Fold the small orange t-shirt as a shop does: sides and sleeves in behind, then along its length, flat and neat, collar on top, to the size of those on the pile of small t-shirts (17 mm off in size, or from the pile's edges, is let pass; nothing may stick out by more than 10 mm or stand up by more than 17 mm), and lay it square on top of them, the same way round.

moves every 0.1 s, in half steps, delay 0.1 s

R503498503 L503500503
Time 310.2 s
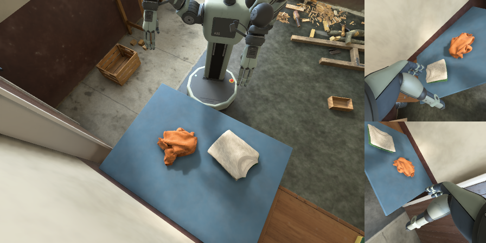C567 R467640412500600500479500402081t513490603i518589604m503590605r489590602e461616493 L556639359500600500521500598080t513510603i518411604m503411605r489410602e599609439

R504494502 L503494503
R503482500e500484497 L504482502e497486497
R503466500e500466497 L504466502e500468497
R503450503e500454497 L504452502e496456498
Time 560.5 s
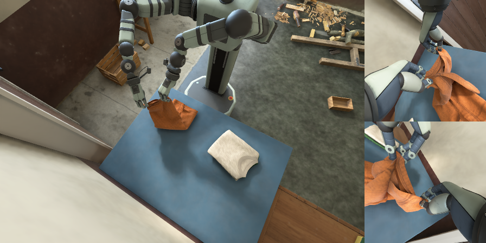C567 R448692356516597482518479404000t512541601i519550605m504550605r489544602e434634456 L475684359503599484565510575000t516461602i519449606m505455604r490458602e549604386

R494500489 L496498488 B493500500
R497498493 L498498491 B494500500
R498498494500500500500 L501498494 B496500500
hold
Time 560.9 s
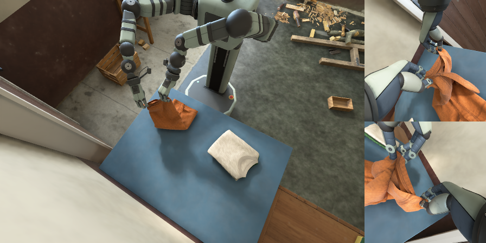C567 R448692356516597482518479404000t512541601i519550605m504550605r489544602e436634457 L475684359503599484565510575000t516461602i519449606m505455604r490458602e550605388

L502498499
hold
hold
hold
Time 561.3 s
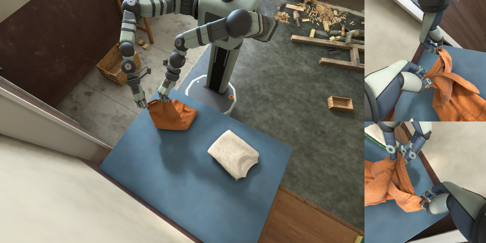C567 R447692356516597482518479404000t512541601i519550605m504550605r489544602e437634456 L475684359503599484565510575000t516461602i519449606m505455604r490458602e550606388

hold
R504498502 L504498502
hold
hold
R505502503500502500500 L507502499
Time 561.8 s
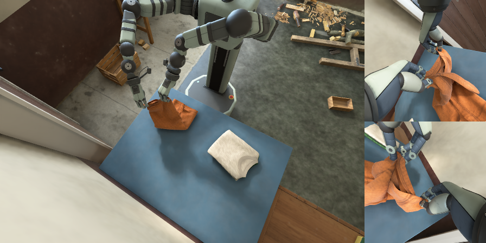C567 R448692356516597482518479404000t512541601i519550605m504550605r489544602e437634456 L475684359503599484565510575000t516461602i519449606m505455604r490458602e550606388

R511504507500504503500 L513508497500502503500
R516506510500506503500 L519512498501504504500
R519506511500506503500 L522514495
R522506511500506503500 L523514494501504504500
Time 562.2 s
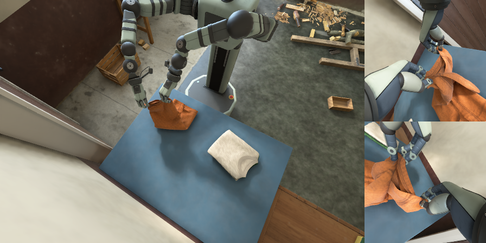C567 R449693357514597482516479403000t512541601i519550605m504550605r489544602e436634458 L476686358501599484566511574000t516461602i519449606m505455604r490458602e551606386

R522508511500506503500 L523516494
R522508511500506503500 L525516493500504503500
R524508511500504503500 L525516493500504503500
R526506510500506503500 L527514491501504504500
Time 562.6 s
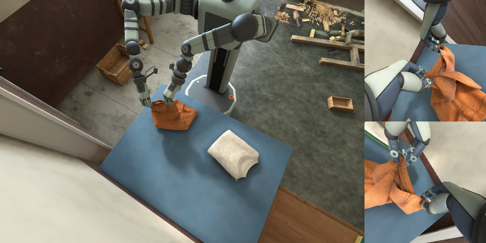C567 R453695359512597481512479403000t512541601i519550605m504550605r489544602e435634459 L480689357499599484568512573000t516461602i519449606m505455604r490458602e555606383

R528506509500510503500 L527512491501506504500
R530506509500510503500 L530512489501506504500
R532506508501510504500 L532512489501506504500
R533504506501510504500 L532512489501506504500
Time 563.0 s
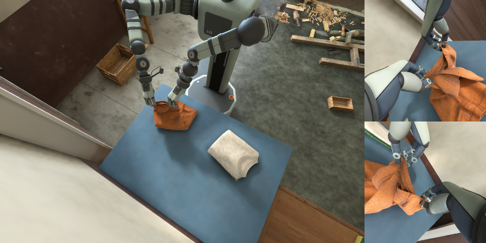C567 R458697361509598480507479402000t512541601i519550605m504550605r489544602e435634460 L485692355496599485570514570000t516461602i519449606m505455604r490458602e560606378

R533504506500510503500 L531510488501508504500
R532504505500510503500 L528510487501508504500
R532504505501510504500 L530510489501506504500
R532504505501510504500 L528512490501506504500
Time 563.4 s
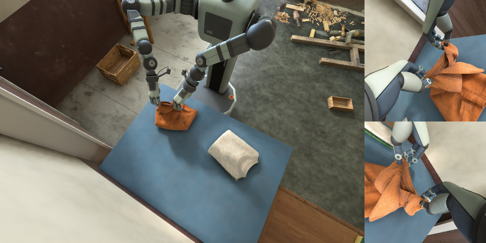C567 R464698362505598479500479402000t512541601i519550605m504550605r489544602e436633458 L491695352492599486573515567000t516461602i519449606m505455604r490458602e567607374

R531504506500510503500 L529512492503506503500
R531504503500508503500 L528512493503506503500
R531504503501508502500 L528510493500504503500
R531504503501508502500 L528510493500504503500
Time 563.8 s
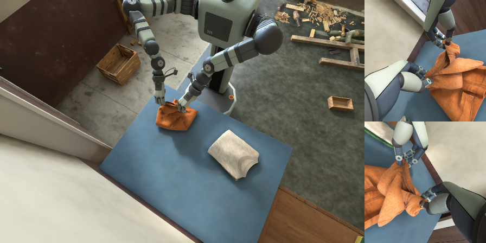C567 R470699362501598479494479402000t512541601i519550605m504550605r489544602e438632454 L496698350489599488575516564000t516461602i519449606m505455604r490458602e574609370

R529504505501508502500e511506476 L526508494500506503500
R529504505501508502500e513504474 L525508496500506503500
R527504504501508502500 L522508495500506503500
R521502504500508503500 L517506496501506504500
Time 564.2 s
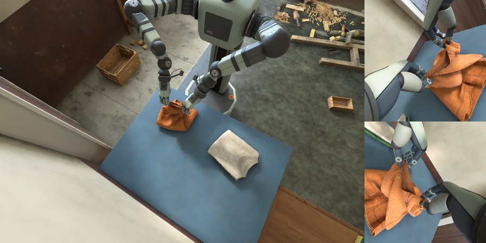C567 R476700363499598480489480403000t512541601i519550606m504550605r489544602e441632449 L501700349487598488577518561000t516461602i519449606m505455604r490458602e580610367

R517502502501508502500 L516504497e526516487
R511500501501504502500 L510502500
R504500502 L504500502500502500500
hold
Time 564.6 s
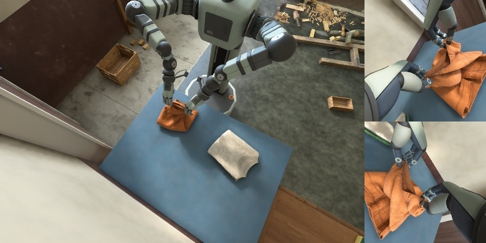C567 R479701363497598481484481403000t512541601i519550606m504550605r489544602e443631445 L504701348484598489578519559000t516461602i519449606m505455604r490458602e584612365

hold
hold
hold
R501498502
hold
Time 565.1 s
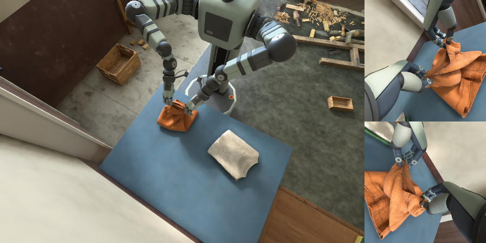C567 R479701363497598481484481403000t512541601i519550606m504550605r489544602e443631445 L504701348485598489579519558000t516461602i519449606m505455604r490458602e585612365

hold
R497494500 L499492498500498500500
R495488497 L496486498
R492482493502498499500 L493478495499498498500
R491480492 L493474495499498498500
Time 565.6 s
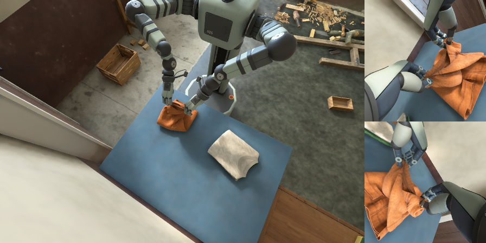C567 R478700362497598481484481403000t512541601i519550606m504550605r489544602e443630445 L503700348485598489578519559000t516461602i519449606m505455604r490458602e584611365

R490476490500496500500 L492470493
R490476490500496500500 L491472495500498500500
R488476489 L488470492500496500500
R486476488502498499500 L488470492
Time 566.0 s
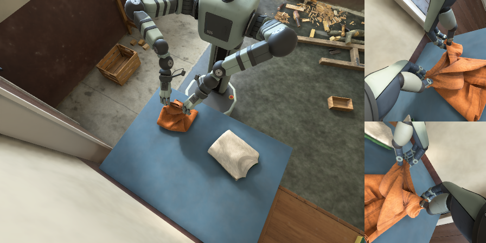C567 R476695360498598482487482403000t512541601i519550606m504550605r489544602e443628447 L501694346486598488577519561000t516461602i519449606m505455604r490458602e584608367

R484478487 L488470492499498498500
R484482487500498500500 L488472492499498498500
R484486487500498500500 L487478493499498498500
R484490487502496499500 L485482491500496500500
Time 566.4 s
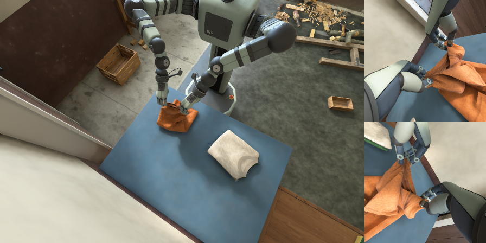C567 R473691357499598482488482402000t512541601i519550606m504550605r489544602e443626447 L498688344487598488576518562000t516461602i519449606m505455604r490458602e582606370

R482494484502496499500 L485486491499496498500
R481498482500494497500 L484488490499494498500
R478500482500494497500 L481492489497494497500
R474500480500494497500 L478492489497494497500
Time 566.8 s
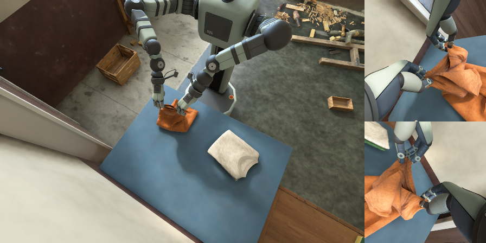C567 R469690353502599483491483402000t512541601i519550605m504550605r489544602e443627447 L495686341488598487574518565000t516461602i519449606m505455604r490458602e578605371

R471500480500494497500 L476492489499494498500
R470498475499494498500 L474492487499494498500
R470498475499494498500e503518487 L473492489499494498500
R469498474500494497500 L473492489497494497500
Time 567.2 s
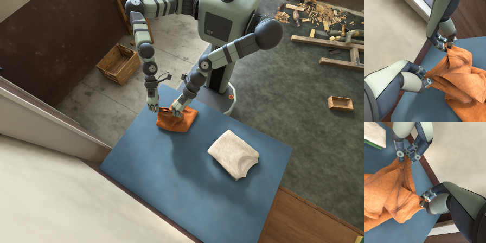C567 R463690348504598483495483402000t512541601i519550605m504550605r489544602e443628446 L489685339491598485572517567000t516461602i519449606m505455604r490458602e572605373

R467498475500494497500 L473494489497492497500
R467498475500494497500 L473494489499494498500
R471498477500494497500 L474494487499494498500
R472498479500494497500 L476494489497494497500
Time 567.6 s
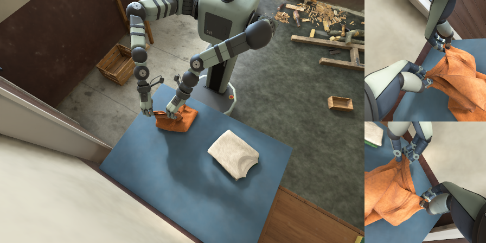C567 R456690343508598484499484401000t512541601i519550605m504550605r489544602e445631443 L483684336494598484569516570000t516461602i519449606m505455604r490458602e564607375

R474498480499494498500 L480496491497494497500
R478498482500494500500 L481494492497494500500
R480498485502494499500 L484494493497494500500
R486498488500494497500 L488494494499494498500
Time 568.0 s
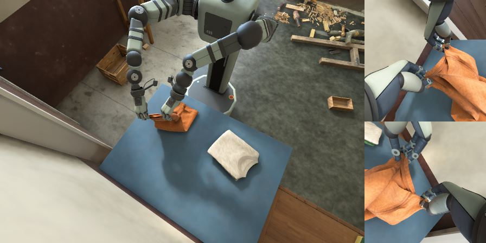C567 R451690338510598485504484401000t512541601i519550605m504550605r489544602e447633439 L478683333496598482566516573000t516461602i519449606m505455604r490458602e558609378

R492500493 L496498498499496498500
hold
L504498502
L504496502
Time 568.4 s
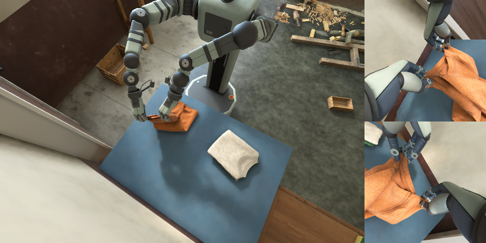C567 R449691337512598485506484401000t512541601i519550605m504550605r489544602e449634437 L477683333498598481565516575000t516461602i519449606m505455604r490458602e555610379

hold
hold
hold
R503498503 Le501514489
Le507528474
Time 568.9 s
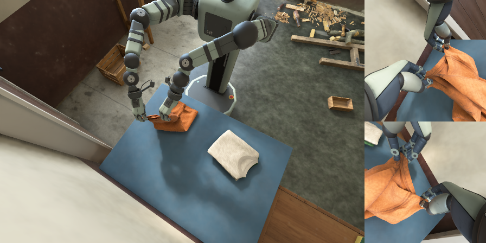C567 R449690337512598485505484401000t512541601i519550605m504550605r489544602e449634437 L477683333497598481565516575000t516461602i519449606m505455604r490458602e555610379

Le512540464
Le512544464
L503498500e509548467
Le507550471
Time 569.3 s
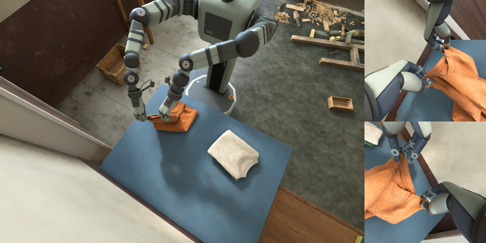C567 R449690337512598485505484401000t512541601i519550605m504550605r489544602e449634437 L477683333497598481565516575000t516461602i519449606m505455604r490458602e558616373

Le506552475
Le504552479
Le501552482
Le500552484
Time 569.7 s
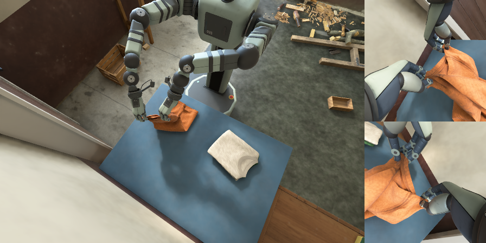C567 R449690337511598485505484401000t512541601i519550605m504550605r489544602e449634437 L477683333498598481565516575000t516461602i519449606m505455604r490458602e559626368

Le498552488
L503498503e497554493
Le493554495
Le493552498
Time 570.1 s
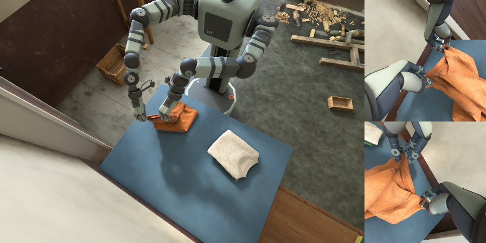C567 R449690337511598485505484401000t512541601i519550605m504550605r489544602e449634437 L477683333498598481565516575000t516461602i519449606m505455604r490458602e560637365

Le494548502
Le491548505
Le488552504
L501498502e488546510
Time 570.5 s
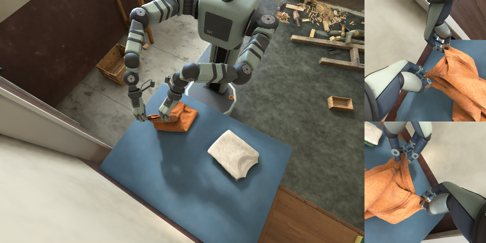C567 R449690337511598485505484401000t512541601i519550605m504550605r489544602e448633437 L477683333498598481565516575000t516461602i519449606m505455604r490458602e558647365

R500496503500496500500 L500492503500496500500
R497494505499494498500 L498490507500494497500
R495494507499492496500 L495486509500492497500
R493492508499492496500 L492486512501492494500e471470518
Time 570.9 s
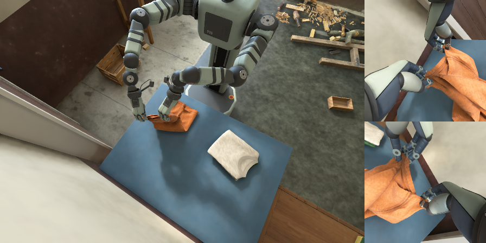C567 R449690337512598485508484402000t512541601i519550605m504550605r489544602e448633437 L476682333499598482563515576000t516461602i519449606m505455604r490458602e555652367

R493492508499492496500 L490484510501492494500e474460521
R491490508497494497500 L490482510501492494500
R491490508499492498500 L492480512502492496500
R493490508500492497500 L490480513502492496500
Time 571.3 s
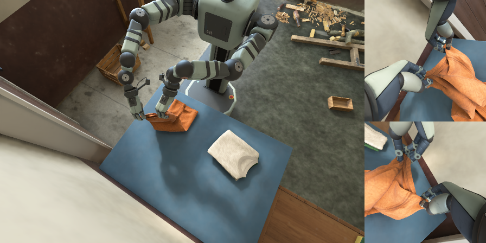C567 R447688338516597485512483402000t512541601i519550605m504550605r489544602e448634438 L474680335504598482559512580000t516461602i519449606m505455604r490458602e550645371

R493490508499492496500 L489478512499492496500
R492490509497492497500 L490480513499492496500
R492490509497492497500 L490480513501492494500
R493490508500494497500 L492482512502492496500
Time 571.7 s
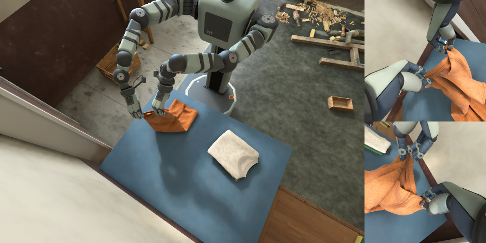C567 R445687339520597485518481403000t512541601i519550605m504550605r489544602e448634438 L471676337508598483555510583000t516461602i519449606m505455604r490458602e543639377

R493492508500494497500 L493482511500492497500
R495492507499492496500 L495486509499492496500
R497494505499492496500 L495486507501492494500
R498496504499494498500 L498488507501492494500
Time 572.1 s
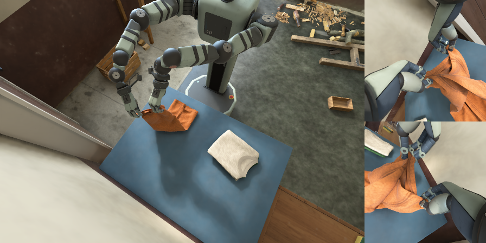C567 R443685340523596485522480404000t512541601i519550605m504550605r489544602e448635437 L468673339513598484550507586000t516461602i519449606m505455604r490458602e537633385

R501496504499496498500
hold
hold
R504500502 L507500502
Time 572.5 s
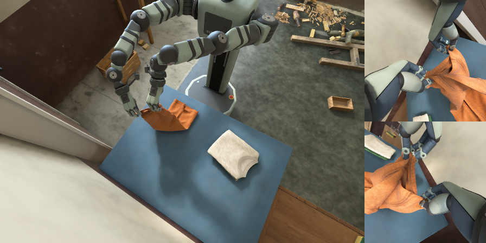C567 R442684341526596485525479405000t512541601i519550605m504550605r489544602e449635436 L467671340516598485548506588000t516461602i519449606m505455604r490458602e534629391

hold
hold
hold
hold
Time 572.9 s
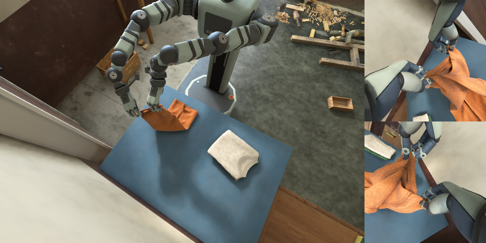C567 R442684340526596486525479405000t512541601i519550605m504550605r489544602e449635436 L467672340516598485548506588000t516461602i519449606m505455604r490458602e534630391

hold
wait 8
R506500508 L508498507 B502500500
R510500512 L513498513 B506500500
R510500515 L515498516 B509500500
